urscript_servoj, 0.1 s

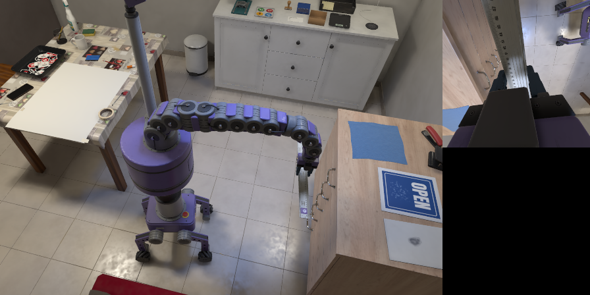R joints 16 28 -5 4 1 26 92, 731 -96 928, 0 0 -100, -99 13 0, 46. Torso joints 174. Base. Camera 307 -1023 2233, 1 64 -77, 100 0 1
servoj([0.2725, 0.4887, -0.0938, 0.0751, 0.0211, 0.4582, 1.6126])
rq_move(130)
set_torso([0.174])
set_base([0.000, 0.000, 0.0000])

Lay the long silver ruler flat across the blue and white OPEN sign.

servoj([0.2736, 0.4869, -0.0936, 0.0772, 0.0257, 0.4569, 1.6101])
rq_move(186)
set_base([0.066, -0.002, -0.0119])
